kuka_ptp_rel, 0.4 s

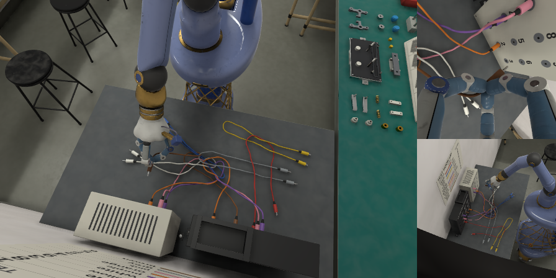R joints -8 23 -15 127 -64 -11 120, 557 -23 162, 57 3 -82, 45 -85 28, 1, tips 0 -7 133, 6 4 131, -8 7 134. Torso joints 575. Base. Camera 727 165 809, -39 -7 -92, -22 98 2

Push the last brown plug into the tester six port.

PTP_REL {A1 5.65, A2 6.61, A3 2.06, A4 -8.44, A5 -6.73, A6 0.98, A7 8.59}
GRIP(0.0)
SET_thumb({thumb_x 0.0, thumb_y 1.0, thumb_z -0.9})
SET_index({index_x -1.0, index_y -0.5, index_z -0.9})
SET_middle({middle_x 1.0, middle_y -0.6, middle_z -0.9})
